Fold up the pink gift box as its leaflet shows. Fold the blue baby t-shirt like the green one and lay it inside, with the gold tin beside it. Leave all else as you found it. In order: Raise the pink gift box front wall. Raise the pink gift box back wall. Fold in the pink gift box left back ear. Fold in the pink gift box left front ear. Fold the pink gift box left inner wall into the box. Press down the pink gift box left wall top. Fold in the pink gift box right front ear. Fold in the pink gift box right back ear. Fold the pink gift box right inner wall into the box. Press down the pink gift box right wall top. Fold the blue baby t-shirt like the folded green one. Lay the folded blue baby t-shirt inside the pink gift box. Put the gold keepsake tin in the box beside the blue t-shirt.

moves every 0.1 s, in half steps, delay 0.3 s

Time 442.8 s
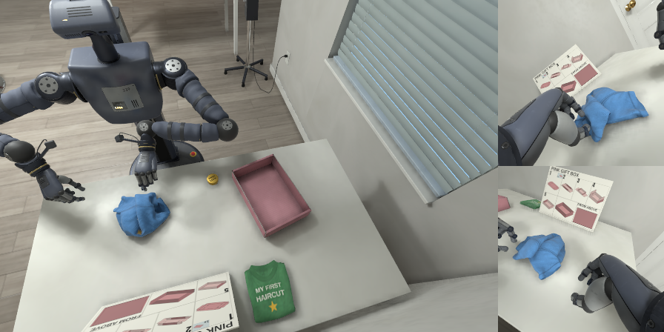C558 R352704341541591512534497406015t514526624i515568625m507544574r490540566l479539559e250668392 L408706351502588453488547588007t516469623i516438624m506456573r490460565l479461559e485680402

L480508500494496496500
L491504500497498499500
hold
hold
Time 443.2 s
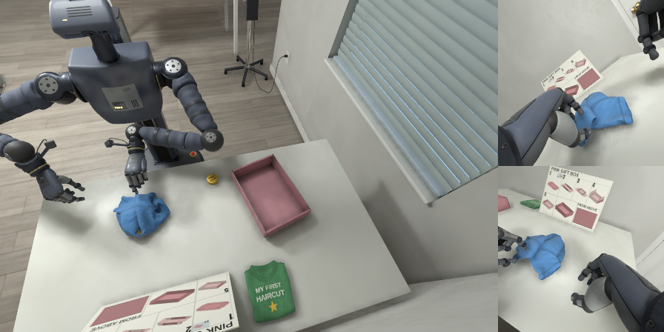C558 R352703341541591512534497406015t514526624i515568625m507544574r490540566l479539559e250668392 L400709351509583445485556582016t515475624i515432625m506456574r490460566l479461559e472685394

L500504500
L501510497
L502518495
L501520493
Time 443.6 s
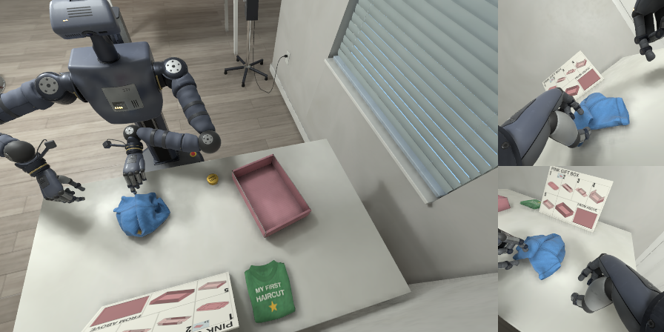C558 R352703341541591512534497406015t514526624i515568625m507544574r490540566l479539559e250668392 L398710351511582444484557580016t515475624i515432625m506456574r490460566l479461559e470686393

L501518488
L502514486
L504508485
L503504488
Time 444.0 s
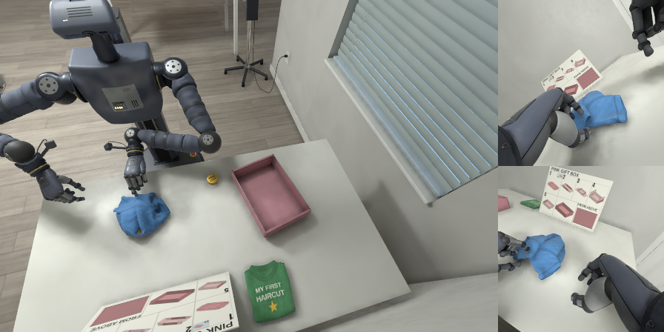C558 R352703341541591512534497406015t514526624i515568625m507544574r490540566l479539559e250668392 L398712350511582444484557580016t515475624i515432625m506456574r490460566l479461559e470687394

hold
hold
hold
Lt500497500i500503500
